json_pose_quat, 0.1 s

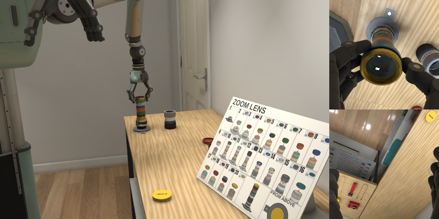R 515 44 1348, 0 0 -100, 0 100 0, 126, tips 0 -75 145, 23 74 147, 0 74 147, -23 74 147. L -130 684 1009, -1 0 -100, 26 96 0, 50, tips 0 31 144, 23 -26 146, 0 -37 147, -23 -29 146. Base. Camera 1231 -270 1363, -75 61 -24, 64 77 -5
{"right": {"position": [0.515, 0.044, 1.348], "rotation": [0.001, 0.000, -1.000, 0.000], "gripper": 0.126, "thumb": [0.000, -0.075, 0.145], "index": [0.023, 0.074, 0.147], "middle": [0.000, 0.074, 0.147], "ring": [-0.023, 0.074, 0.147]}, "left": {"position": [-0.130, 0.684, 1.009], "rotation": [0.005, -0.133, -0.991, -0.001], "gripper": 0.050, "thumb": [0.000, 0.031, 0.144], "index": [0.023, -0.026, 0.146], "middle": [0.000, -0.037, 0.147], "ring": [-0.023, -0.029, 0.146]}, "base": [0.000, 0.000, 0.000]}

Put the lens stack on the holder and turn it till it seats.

{"right": {"position": [0.515, 0.045, 1.348], "rotation": [0.001, 0.000, -1.000, 0.001]}, "left": {"position": [-0.128, 0.681, 0.999], "rotation": [0.001, -0.132, -0.991, 0.001], "gripper": 0.035, "thumb": [0.000, 0.006, 0.136], "index": [0.023, -0.017, 0.144], "middle": [0.000, -0.019, 0.143], "ring": [-0.023, -0.017, 0.143]}}
